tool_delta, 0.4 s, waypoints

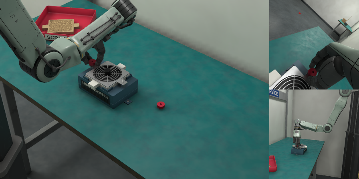R -147 892 1264, 0 100 0, -88 0 47, 22, tips 19 35 149, 31 76 150, 8 76 150, -13 49 80. Base. Camera 992, 1 63 78, 100 -1 0

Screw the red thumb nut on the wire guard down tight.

R501500500500499576481t504532488i498485495m499486493r500500496 B500500500
